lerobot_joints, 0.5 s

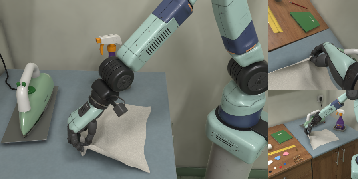R joints -54 28 17 103 -22 15 16, 222 533 42, -1 -2 -100, 34 94 -3, 0, tips 16 48 123, 24 61 124, 5 58 125, -10 41 58, -21 41 53. Camera -288 812 635, 60 -56 -57, -68 -73 0
{"j1.pos": -53.7, "j2.pos": 28.1, "j3.pos": 16.9, "j4.pos": 103.3, "j5.pos": -22.0, "j6.pos": 14.9, "j7.pos": 15.5, "grip.pos": 0, "thumb_x.pos": 16.0, "thumb_y.pos": 48.4, "thumb_z.pos": 122.6, "index_x.pos": 23.6, "index_y.pos": 60.8, "index_z.pos": 124.2, "middle_x.pos": 5.2, "middle_y.pos": 57.7, "middle_z.pos": 124.6, "ring_x.pos": -9.6, "ring_y.pos": 40.8, "ring_z.pos": 57.8, "little_x.pos": -21.5, "little_y.pos": 40.8, "little_z.pos": 52.7}

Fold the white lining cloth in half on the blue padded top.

{"j1.pos": -61.2, "j2.pos": 25.4, "j3.pos": 9.8, "j4.pos": 104.0, "j5.pos": -23.4, "j6.pos": 16.6, "j7.pos": 23.8, "grip.pos": 0, "thumb_x.pos": 18.1, "thumb_y.pos": 68.0, "thumb_z.pos": 112.6, "index_x.pos": 22.4, "index_y.pos": 53.8, "index_z.pos": 122.0, "middle_x.pos": 5.2, "middle_y.pos": 46.9, "middle_z.pos": 119.6, "ring_x.pos": -10.2, "ring_y.pos": 43.5, "ring_z.pos": 55.4, "little_x.pos": -21.4, "little_y.pos": 41.4, "little_z.pos": 51.4}
